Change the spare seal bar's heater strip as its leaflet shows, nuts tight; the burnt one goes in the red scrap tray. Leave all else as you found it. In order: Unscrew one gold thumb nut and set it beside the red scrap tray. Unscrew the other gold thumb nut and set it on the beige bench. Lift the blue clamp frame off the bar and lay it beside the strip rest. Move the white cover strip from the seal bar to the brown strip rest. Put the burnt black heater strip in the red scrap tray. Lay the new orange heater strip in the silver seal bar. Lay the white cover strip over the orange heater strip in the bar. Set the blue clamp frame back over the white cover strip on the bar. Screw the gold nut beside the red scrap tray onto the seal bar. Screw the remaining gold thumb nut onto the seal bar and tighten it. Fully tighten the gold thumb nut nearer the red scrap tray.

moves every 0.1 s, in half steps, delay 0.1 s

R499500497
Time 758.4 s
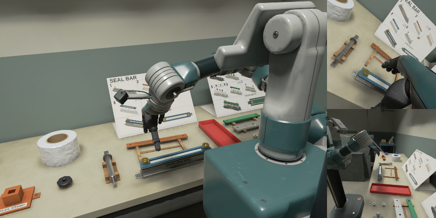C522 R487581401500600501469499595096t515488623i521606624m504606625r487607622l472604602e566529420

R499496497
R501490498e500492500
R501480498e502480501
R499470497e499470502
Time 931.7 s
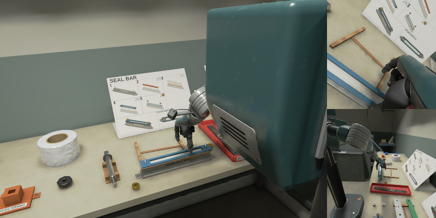C522 R516609438501600501457500590050t515503625i515592625m507544574r490541566l479539560e598523434

R575490564499484502500t500512500i500488500e590466480
R575492564499484502500t500510500i500488500
R574498559500484500500t500509500i500495500e581492470
R565508554502484501500t500502500i500495500
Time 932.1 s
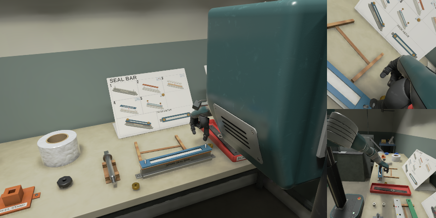C522 R535607453500600500445500584028t515517625i515576626m507544574r490541566l479539560e621516428

R546528538t500502500
R524544522500496500500i500496499
R508548507t501510498i501490498m500500498r500500499l500500498
R502538501t500503500i500498500m499500500r500499500l500499500
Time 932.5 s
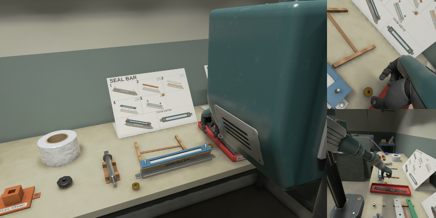C522 R544613460500600500440500580024t515519625i515572625m507544574r490541566l479539560e625519426

R501522496t501500500i499502501
Rt500496501i499505501m500500501r500500501l500500501
Rt500498500
hold
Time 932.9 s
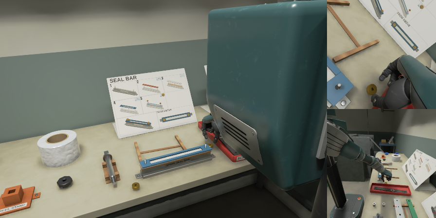C522 R545619461500600500440500580020t515522624i515571625m506544574r490540566l479539559e625522426

R497500497
R499510497
R499518497
R499524497
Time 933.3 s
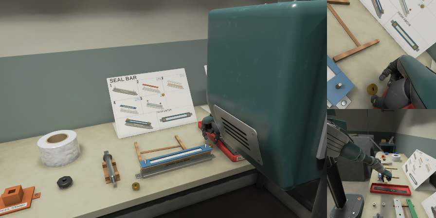C522 R545620461500600500440500580021t515521624i515572625m506544574r490540566l479539560e625523426

R499526497
R499526497e491516501
R499520497e491514501
R499512497e496508501
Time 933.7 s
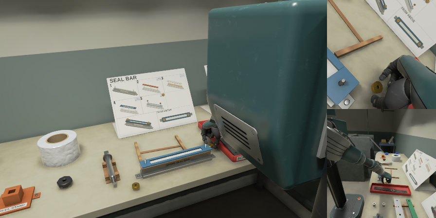C522 R545626461500600500440500580021t515521624i515572625m506544574r490540566l479539560e623527426

Re500502500
Ri500501500
Rt500503500i500498500
Rt500505500i500496500
hold
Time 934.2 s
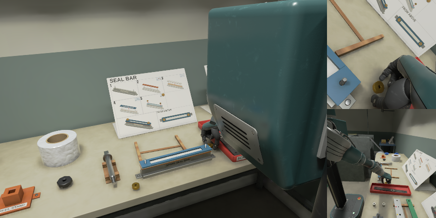C522 R545627461500600500440500580020t515523624i515571625m506544574r490540566l479539560e623528426

Rt500504500i500495500
Rt500504500i500495500
Rt500504500i500495500
Rt499504500i500494500
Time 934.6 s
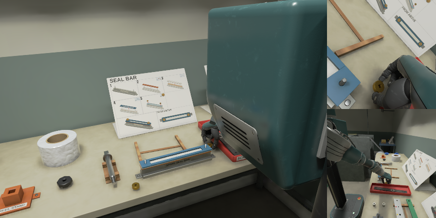C522 R545626461500600500440500580013t515528624i515567626m506544574r490540566l479539560e623528426

Rt500499500i501494500
Rt500503499i501495499
Rt501510497i502489496m500500498r500500498l500500498
Rt502518495i503485495m500500497r500500497
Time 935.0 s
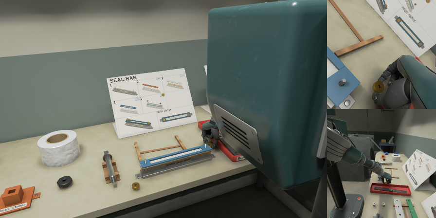C522 R545626461500600500440500580011t515528624i515565626m506544574r490540566l479539560e623528426

Rt502518495i503484495m500500497l501500497
R499502496500500500500i502485495m500500497r500500497
Ri501484495m500500497r500500497l501501497
Rm500500497
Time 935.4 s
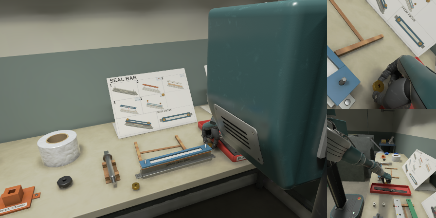C522 R545627461500600500440499580009t515530624i516564625m507544570r490540562l479539556e623528426

Rm500500497r500500497l500500498
Rm500500497l500500498
R501498498m500500497r500500497l500500498
R501486498
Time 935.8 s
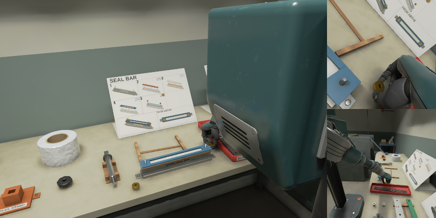C522 R545626461500600500440500580010t515530624i515564625m507544566r491540559l479540553e623528426

R501470498m500500497r499501498l500501498
R499448497
R497430497e513448500
R496422492m500501499r500501499l500501499
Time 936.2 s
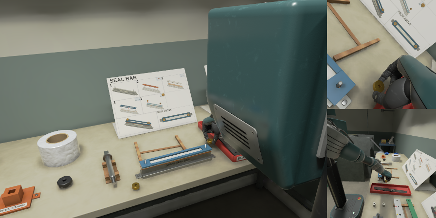C522 R545616461500600500440499580010t515530624i515564625m507544563r490541557l479541551e625521426

R496426488501498498500
R490446479500490500500e519482490
R487466472500480500500r500502499
R486482463500472500500
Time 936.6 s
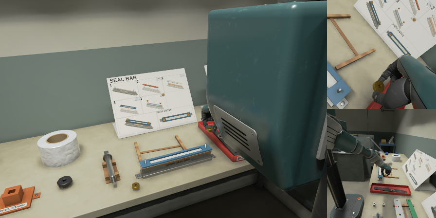C522 R543605457500600500436500577010t515530624i515564625m507545562r490542556l478542551e629515424

R482488457500468500500e505492498
R480494455500466500500e505502498
R481498453500466500500e502498501
R484502458500466500500e497498503
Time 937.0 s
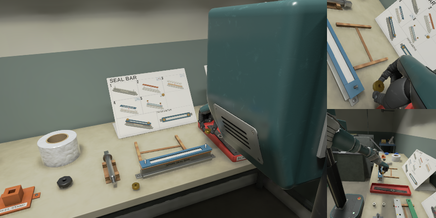C522 R539603448500600500418500557010t515530624i515564625m507545562r490543556l478542551e630514424

R485504465500470500500e494502504
R489514472500482500500e496512501
R491518478
R495514485
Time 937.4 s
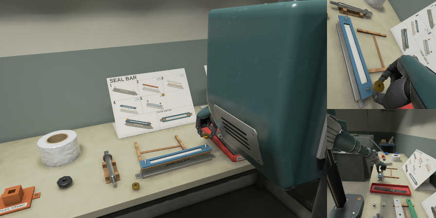C522 R537605442500600501410500544010t515530624i515564625m507545562r490543556l478542551e629515424

hold
hold
hold
R497502497
R499506497
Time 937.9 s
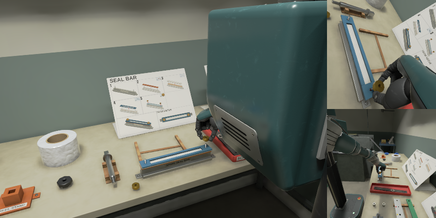C522 R536607441500600500410500544010t515530624i515564625m507545562r490543556l478542551e629517424

R498508499
R498510499
R499510497
R499510497
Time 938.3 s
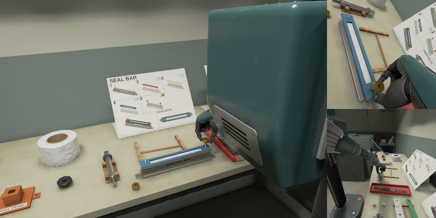C522 R536609442500600500410500544010t515530624i515564625m507545562r490543556l478542551e628519424

R499510497
R499512497
R499510497
R499510497
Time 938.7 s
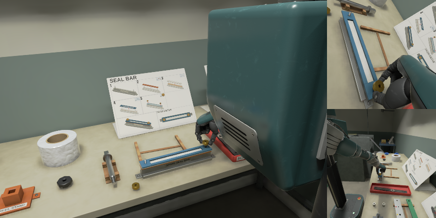C522 R536611442500600500410500544010t515530624i515564625m507545562r490543556l478542551e628520424

R499510497
R499510497
R499510497
R499510497
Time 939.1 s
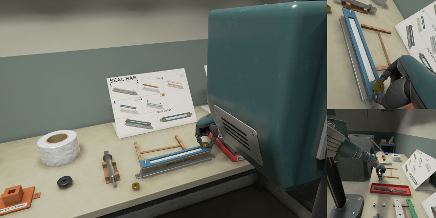C522 R536613442500600500410500544010t516530624i515564625m507545562r490543556l478542551e628522424

R499498497
hold
hold
hold
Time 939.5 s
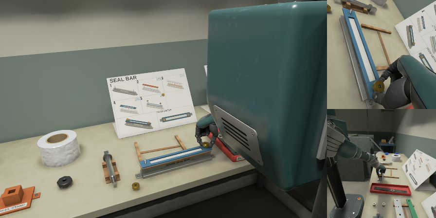C522 R536613442500600500410500544010t516529624i515564625m507545562r490543556l478542551e628522424

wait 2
R499500497500514500500
R499502497500530500500
R499502497500536500500
R499502497500534500500
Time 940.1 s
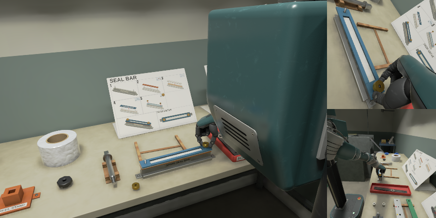C522 R536614442500600500415500553010t515529624i515564625m507545562r490543556l478542551e629526423

R498502499500522500500
Rt503517494i502485495
hold
hold
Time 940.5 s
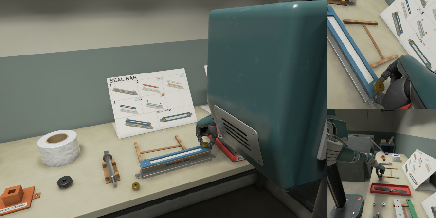C522 R536614442499600500425499567010t515529624i515564625m507545562r490543556l478542551e629530422

R499498496t501509498i501493498
R499492496t499500500i500501500
R500494494t500499500i500501500
R501496492t500498500i500501500
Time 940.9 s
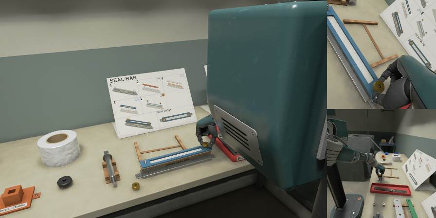C522 R536613441500600500425500566012t515528624i515565625m507545562r490543556l478542551e630530422

R502496490t500498500i500501500
R503498491t500497500i500501500
R505500487t500492500i500507500m500499504r500498504l500499503
R509500486t500491500i501509499m500499506
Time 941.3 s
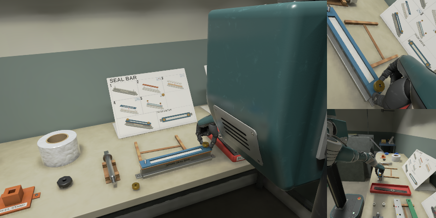C522 R537613440500600500425499566017t515525624i514570626m507545563r490543556l478542551e631530421

R524500492i501508499m500500506r500498507l501498506
R538500495m499500506l500499504e532486482
R540500489m499500506l500500503
R531500479i500493500r500500502l500500502
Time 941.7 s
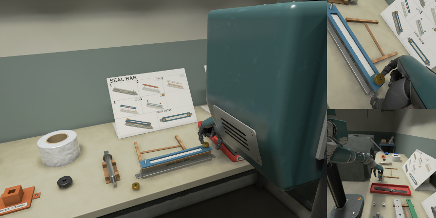C522 R543613439500600501425499566033t515518624i515587625m506544570r490541563l478540557e636528418

R509500469i501489500r500500502
R485500465i502487500r500500502
R462500471i503489500r500500502l500500501
R443500475497496501500i504489500
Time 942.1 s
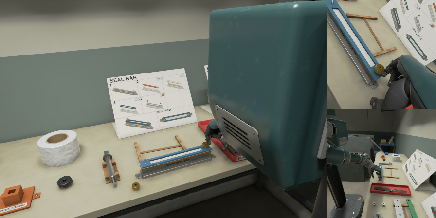C522 R546613436500600501427499568031t515517624i513583625m506544574r490541565l478540558e638529416

R437500479i504491500
R438500484
R452502487i503502501m500500501l501499501
R470500489i502508502e496488505
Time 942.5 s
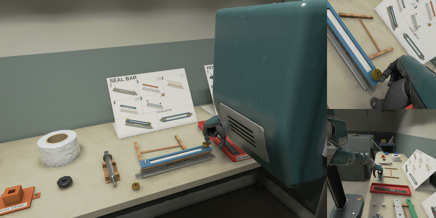C522 R543613440502600503430499572022t515517624i515565623m506544573r490541566l478540559e633531420

R504502489i504500501e517480493
R545500504i500501500e542480477
R551502495i499502500
R540502483
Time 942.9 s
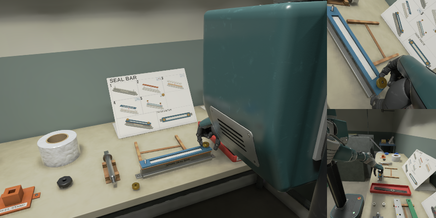C522 R539612438500600501425499567030t515517624i518582626m506544574r490541566l479539560e633529419

R512502468i499486499
R482500461i501485499
R458500470i502489499
R445500486
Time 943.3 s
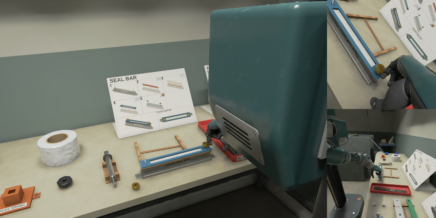C522 R546613435500600500427499568027t515517624i514574625m506543574r490541566l479539560e638530416

R450502507i501503501
R467502520i500507502
R491498524i500506501
R513498522i499505500
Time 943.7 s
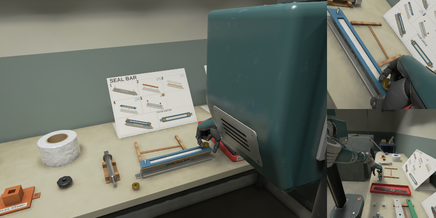C522 R536613436500600500426500567026t515517624i516572625m506544574r490541566l479539560e630531421

R533498514i499503500e528482487
R542498503i499501500e532482482
R540500489
R530502475i500492500
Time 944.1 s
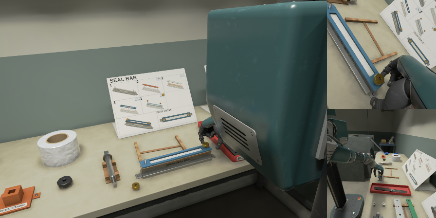C522 R542613439500600500426499567031t515517624i515583626m506544574r490541566l479539560e635529419

R508502467i501490500
R483500464i502490500
R461500473i502492499
R444500484i502498500
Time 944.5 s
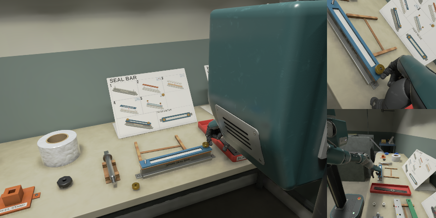C522 R545613434500600500426499568025t515517624i514570625m506543574r490541566l479539560e636531418

R450502503i501505501
R465502519i500510502
R491498524i499507501
R514498520
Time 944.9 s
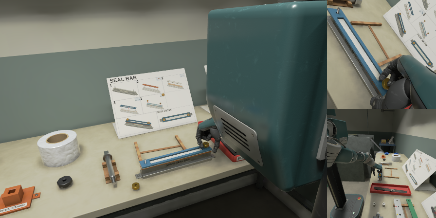C522 R536613436500600500426500567026t515517624i516572625m506544574r490541566l479539560e630532421

R534498512i499502500e526482488
R542498503
R540500489
R530502477i500491499
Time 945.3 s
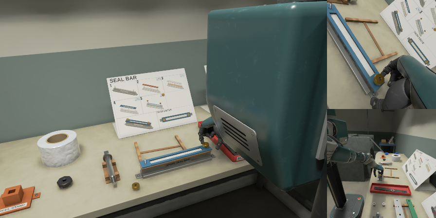C522 R543613439500600501426499567032t515517624i514584626m506544574r490541566l479539560e636529418

R508502467i501490499
R483500464i502490499
R461498473i502493499
R446500485i502498500
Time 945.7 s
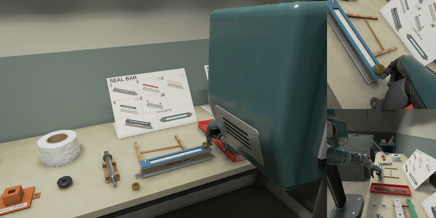C522 R546613435500600501427500568026t515517624i514573624m506543574r490541566l479539560e638530416

R450502503i501505502
R465502519i500509502
R491500524i499507501
R514498520e510486497
